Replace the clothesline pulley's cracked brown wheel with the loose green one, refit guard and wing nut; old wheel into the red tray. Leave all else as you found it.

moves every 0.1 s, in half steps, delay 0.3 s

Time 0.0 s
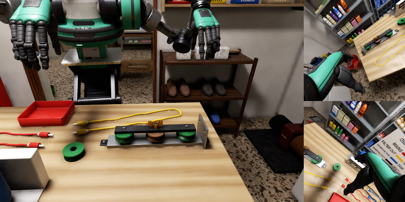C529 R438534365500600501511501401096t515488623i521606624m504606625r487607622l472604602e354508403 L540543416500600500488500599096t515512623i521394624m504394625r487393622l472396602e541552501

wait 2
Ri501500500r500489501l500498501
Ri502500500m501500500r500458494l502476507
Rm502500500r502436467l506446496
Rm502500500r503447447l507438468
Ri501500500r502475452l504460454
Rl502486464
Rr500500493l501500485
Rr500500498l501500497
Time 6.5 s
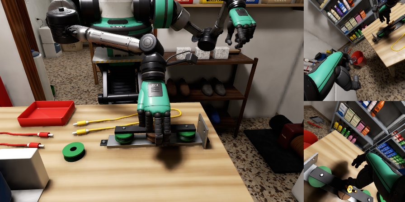C529 R506580348501600500504500400040t515520624i524574625m506574625r490540566l478539559e430522416 L575543427500600501488500599022t516479606i517428608m506456574r490460566l478461560e576552512

R483502543t501495501
R467502533t499493501
R456500510t497493501
R455498484
R467498463
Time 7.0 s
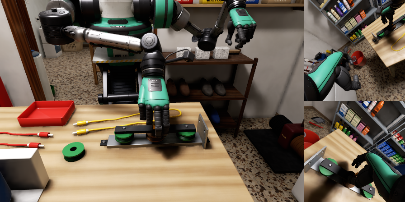C529 R505580357501600500504500400037t517522624i524574625m506574625r490540566l478539559e425523414 L575543427500600501488499599022t516479606i517428608m506456574r490460566l478461560e576552512

R486498454t496500500
R507498452t496502500
R527498462t497505499
R541496477t499506499
R547498499t501507499
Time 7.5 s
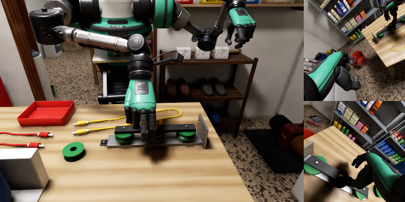C529 R497580351501600500504500400046t515513625i524574625m506574625r490540566l478539559e418522413 L575543427500600500488500599022t516479606i517428608m506456574r490460566l478461560e576552512

R543498522t503506500
R529498538t505505500
R512500550t506503501
R491500549t507499501
R471502544t505495501
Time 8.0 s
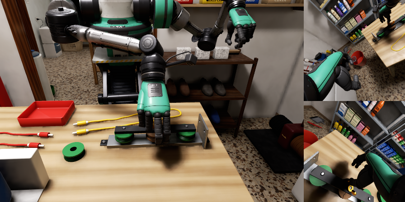C529 R506580349500600500504500400038t510521624i524574625m506574625r490540566l478539559e430522416 L575543426500600501488500599022t516479606i517428608m506456574r490460566l478461560e576552512

R455500521t502493501
R452500495t499493500
R460498473
R474500457t495496500
R496498452t494500500
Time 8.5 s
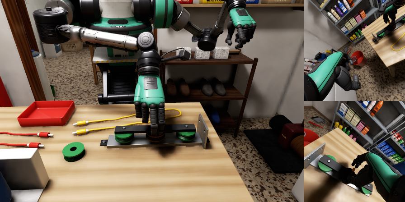C529 R502580358501600499504499400037t520522624i524574625m506574625r490540566l478539559e421522413 L575543427500600500488500599022t516479606i517428608m506456574r490460566l478461560e576552512

R515498454t494503500
R534498469t496505500
R545498488t499507500
R546500510t501507500
R537500530t503506500
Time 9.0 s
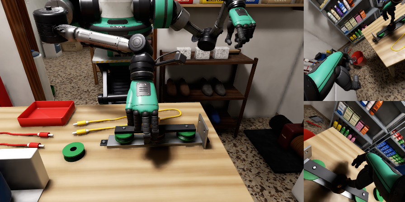C529 R499580348501600500504500400045t513514625i524574625m506574625r490540566l478539559e421521413 L575543427500600500488500599022t516479606i517428608m506456574r490460566l478461560e576552512

R519500544t505504500
R503500552t506500500
R481500546t506497500
R463502533t504493500
R452500509t501493500
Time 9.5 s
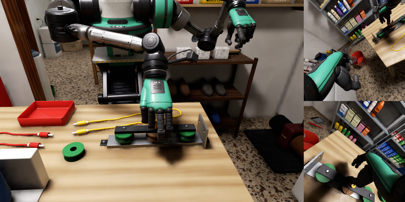C529 R507579353501600500504500400033t512526624i524574625m506574625r490540566l478539559e429521415 L575543426500600501488499599022t516479606i517428608m506456574r490460566l478461560e576552512

R453500483t498493500
R466500464t496495501
R484498453t494497501
R507498452t494501500
R527498460t495505500
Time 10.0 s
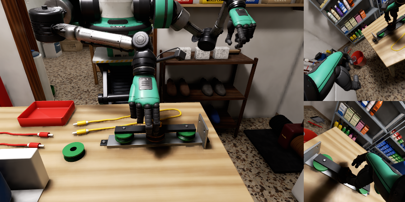C529 R499579356501600500504500400042t520517624i524574625m506574625r490540566l478539559e418521412 L575543427500600500488500599022t516479606i517428608m506456574r490460566l478461560e576552512

R540498476t497507499
R547498499t500508500
R540498523t503507500
R530500540t505505500
R511500547t506502500
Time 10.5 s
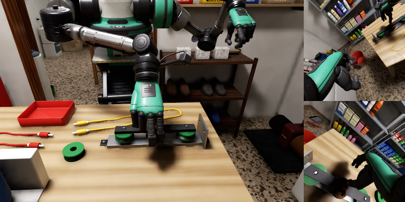C529 R502579347501600500504500400043t510516624i524574625m506574625r490540566l478539559e426521414 L575543427500600500488500599022t516479606i517428608m506456574r490460566l478461560e576552512

R493502549t507499500
R473502540t505495501
R454500523t502493501
R451498497t499493501
R458498472
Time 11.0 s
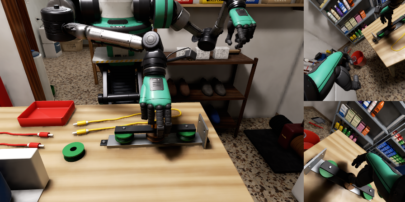C529 R505579357501600500504500400034t518525624i524574625m506574625r490540566l478539559e424520414 L575543427500600501488499599022t516479606i517428608m506456574r490460566l478461560e576552512

R476498456t495496500
R495498449t495499500
R516498457t494503499
R535498468t496506499
R545498488t499507499
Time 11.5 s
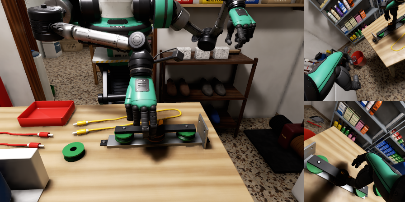C529 R497579353501600500504500400045t518514625i524574625m506574625r490540566l478539559e418520412 L575543427500600500488500599022t516479606i517428608m506456574r490460566l478461560e576552512

R546498510t502507500
R536498532
R521500545t505503500
R501502551t506500500
R477500545t503498500
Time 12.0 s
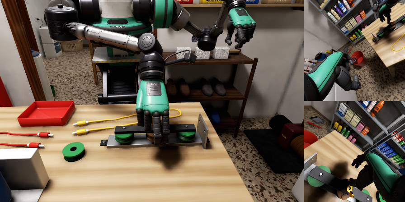C529 R505579348501600500504500400039t510520624i524574625m506574625r490540566l478539559e429520415 L575543426500600500488500599022t516479606i517428608m506456574r490460566l478461560e576552512

R461498526t500498500
R452498504
R464500497
R489500504
R512502517
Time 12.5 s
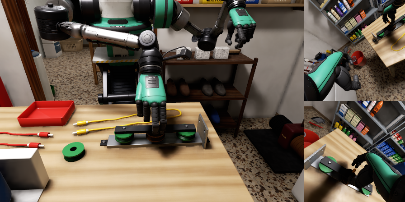C529 R503579358501600499504499400039t516521624i524574625m506574625r490540566l478539559e422519413 L575543427500600500488500599022t516479606i517428608m506456574r490460566l478461560e576552512

R518502519
R513504515
hold
hold
hold
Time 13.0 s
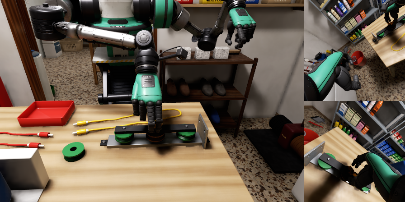C529 R502579360501600500504500400039t515520624i524574625m506574625r490540566l478539559e419519412 L575543427500600500488500599022t516479606i517428608m506456574r490460566l478461560e576552512

hold
Rt500502500i500498500m500498500
Rt500504500i500495500m500496500
hold
Ri500495500m500496500
Rt500503500i500495500m500496500
Ri500495500m500496500
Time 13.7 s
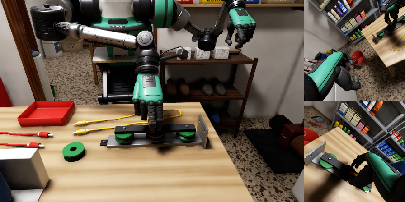C529 R502579360501600500504500400036t515522624i524572625m506573625r490540566l478539559e419519413 L575543427500600500488500599022t516479606i517428608m506456574r490460566l478461560e576552512

Ri500495500m500496500
Rt500503500i500495500m500496500
Ri500495500m500496500
Rt500503500i500495500m500496500
Rt500503500i500495500m500496500
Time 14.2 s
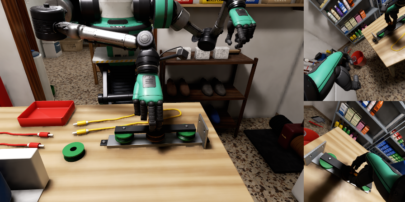C529 R502579360501600500504500400025t515526624i524565625m506567625r490540566l478539559e419519413 L575543427500600500488500599022t516479606i517428608m506456574r490460566l478461560e576552512

Rt500503501i500500499m500496501
Rt500503500i500501499m500496500
Rt500504500m500495500
Rt500505500m500495500
Ri500501500m500495500
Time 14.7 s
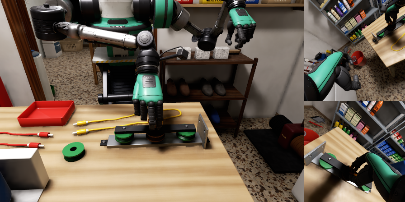C529 R502579360501600500504500400016t515530624i524560626m506561625r490540566l478539559e419519413 L575543427500600501488500599022t516479606i517428608m506456574r490460566l478461560e576552512

Rt500501499i499500500m500499499
Rt500505498i499498500m500498498r500500499l501500499
Rt500509497i499495499m500496497r500500497l501500497
Rt500511497m500495498
R500498500500498500500t500508498r500500497 L495500496
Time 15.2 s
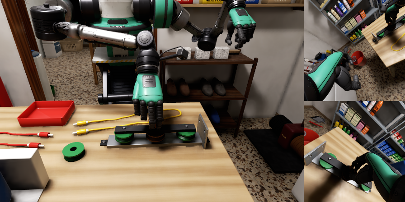C529 R502579360501600500504500400011t515533625i524562625m506556626r490540566l478539559e419519413 L575543427500600500488500599022t516479606i517428608m506456574r490460566l478461560e576552512

R500498500500488500500r500500497l501500498 L473510477
R500494500500474500500l501500498 L449520452500502500500
R500490500500468500500r500500497l500500498 L431528435
R498484499500470500500r500500497l500500498 L423530427498502499500
R494472495 L419532427498504499500
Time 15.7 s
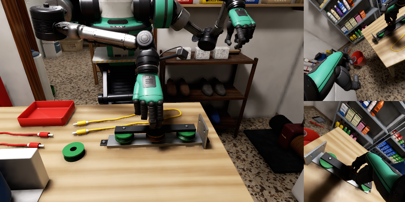C529 R502579360501600500507500400009t515534624i524561625m506556625r490540563l479539556e419519412 L573544425500600501488499599022t516479606i517428608m506456574r490460566l478461560e576551511

R484462491r500501497l500501498 L421530428
R472472480500504500500 L436524442497502501500
R461490475500506500500 L450518455497502501500e527418471
R456500471502508501500r500501499l500501499 L459514464e516442470
R456500471500508500500 L463514465e500494456
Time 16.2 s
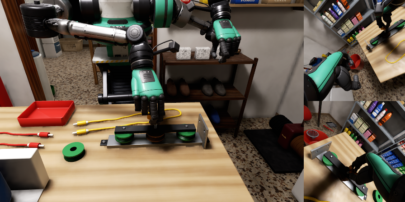C529 R501574359501600500525500403009t515534624i524561625m506556625r490540559l479540553e413517411 L555552408501600501491499600022t516479606i517428608m506456574r490460566l478461560e584538503

R443502461500510500500 L451520453e478566428
R426504450500512500500r500501499l500501499 L434528439499502502500
R413504440500514500500 L421532428499504502500
R408504438500516500500 L417534427
R411510439500516500500t501507498r499502499 L418532429498502499500
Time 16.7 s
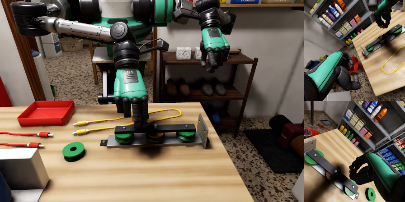C529 R488573351500600500518500402009t515534624i524561625m506556625r490541557l478541552e404516411 L542558397500600501492499600022t516479606i517428608m506456574r490460566l478461560e584537486

R418518444500514500500 L420532430498502499500
R440542459499510502500 L424532430498504499500
R463566476499506502500 L424534430
R484576491 L426534431
R496568498 L431534435499500502500
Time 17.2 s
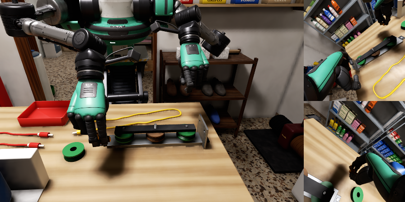C529 R468576337500600500506500400009t516534624i524561625m506556625r490543556l478542551e397517412 L524565380500600501494500600022t516479606i517428608m506456574r490460566l478461560e571548467

R502550501 L441530446
R502534501 L454526457
R500518500 L472518474
L490508489
Rt500509498
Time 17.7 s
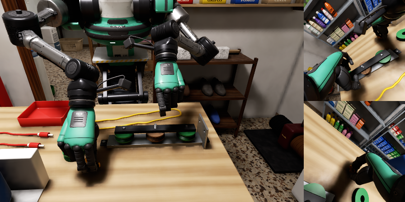C529 R463592334500600500504500400009t516534624i524561625m506556625r490543556l478542551e398524413 L505573364500600501496499600022t516479606i517428608m506456574r490460566l478461560e555552451

Rt500510497i499495498m500495497 L502500501
Rt500511496i499494498m500494497
hold
Rt500509497i499496499m500495498 L500502500
Rt500504499i500498499m500498499 L504518500
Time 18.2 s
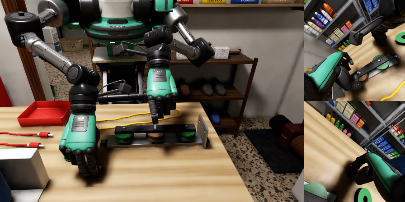C529 R463594334500600500504500400009t516534624i524561625m506556625r490543556l478542551e399525413 L502576360500600500496500600022t516479606i517428608m506456574r490460566l478461560e551553449

R500500500t500500501i500501500m500501500 L508538497
Rt500499500i500501500m500501500 L508550497
R500498500t500498500i500502500m500502500 L504548500
R499484502t500497500i500502500m500502500 L502540501
R499462502t500494500i500505500m500505500 L500530500
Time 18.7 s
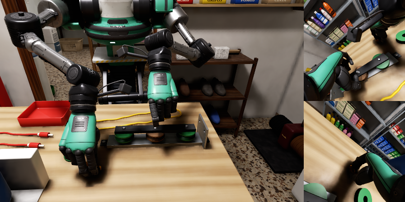C529 R463594334500600500504500400011t516534624i524562625m507557625r490543556l478542551e399525413 L503581360500600500496500600022t516479606i517428608m506456574r490460566l478461560e551555450

R500440500t500490500i500510500m500513500r500499502l500500503 L500516500
R500432500t500485500i500515500m500518500r500498506l500499504
R502436501t499483500i500518500m500520500r500498504l501497506
R500448500t499481500i500519500m500519500r500498506l501498503
R500468500t500485500i500514500m500514500r500499505l500500502
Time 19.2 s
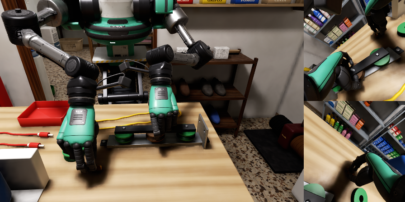C529 R463587334500600500504500400022t516528624i524567625m507563625r490543556l478542551e397522412 L503588360500600500496500600022t516479606i517428607m506456574r490460566l478461560e551557452

R500486500t500491500i500506500r500499505l501499503
Rr500500502 Li499500501
Rr500500501
Rr500500501l500500501
Lt501496500i500504500
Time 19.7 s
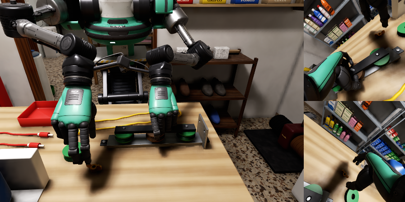C529 R463577334500600500504500400070t515504624i524591625m507589625r490540565l478540557e396517412 L503588360500600500496500600022t516479606i517428607m506456574r490460566l478461560e551557452

Lt501490500i501510500
Lt501488500i501512500
hold
Lt500502499i500499499
Lt500499498i500502498m500500497r500500497l501500498
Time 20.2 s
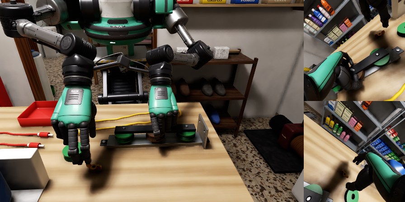C529 R463577334500600500504500400071t515503624i524590625m507590625r490540566l478539559e396517412 L503588360500600499496500600017t517476606i517431607m506456574r490460566l478461560e551557452

Lt501496497i501505496
Li501505498m500500497r500500497l501500497
L500496500t501492498i501507498m500500497r500500497
L501484498i501508498m500500497l501500498
L501470498m500500497r500500497l500500498
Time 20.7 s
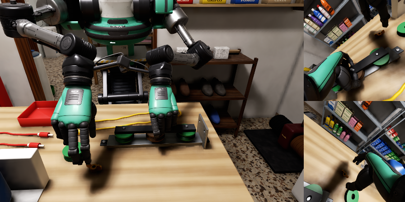C529 R463577334500600500504500400071t515503624i524590625m507590625r490540566l478539559e396517412 L503588360500600500496500600012t517473606i518436606m506456572r490460564l479461558e551557452

L500462500m500500497r500500497l500500498
L501452498
L503434495i502508496m500500497r500499497l500499498e506474478
L514430480
L538452451m500500497l500499498
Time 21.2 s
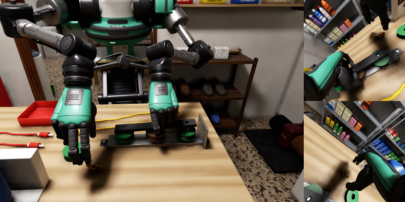C529 R463577334500600500504500400071t515503624i524590625m507590625r490540566l478539559e396517412 L503584360500600500496500600011t517472607i518436608m507456568r490460560l479460555e551556451

L558476423500502500500
L569492408i501509495m500499498r500499499l500499498
R503492503 L570498405
R509470509 L570502405
R525458518 L567500408r499499499
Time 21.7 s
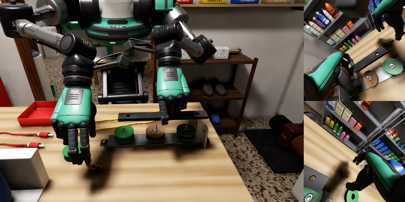C529 R463577334500600500504500400071t515503624i524590625m507590625r490540566l478539559e396517412 L510572351500600500496500600010t518471606i518436608m507456564r490459557l478459552e551549445

R550466534501500498500 L561500416
R573484551 L547500436
R583494558 L527502466498500499500
R585500559
R585500559
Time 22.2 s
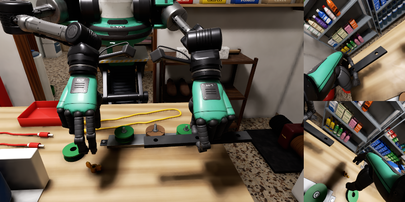C529 R468571337500600500504500400071t515503624i524590625m507590625r490540566l478539559e397515412 L527572328500600501497499600011t518471606i518436608m507455563r490458556l478458551e542536434

R583502558
R579506554
R570510548
R559512540
R541510530 L500498500
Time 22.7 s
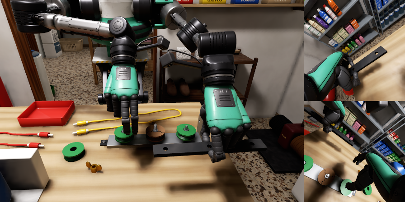C529 R489570352500600500504500400071t515503624i524590625m507590625r490540566l478539559e409514411 L530572323500600500497500600011t518471606i518436608m507455563r489458556l478458551e539532431

R521504516
R506500505
hold
hold
R500522500
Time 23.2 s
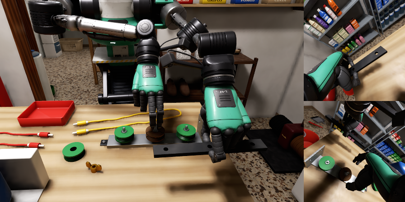C529 R502573360500600500504500400071t515503624i524590625m507590625r490540566l478539559e419515412 L530572323500600500497500600011t518471606i518436608m507455563r489458556l478458551e539532431

R500544500
R499560502
R500560500
R500550500 Lt499494498r500499500
R499536502
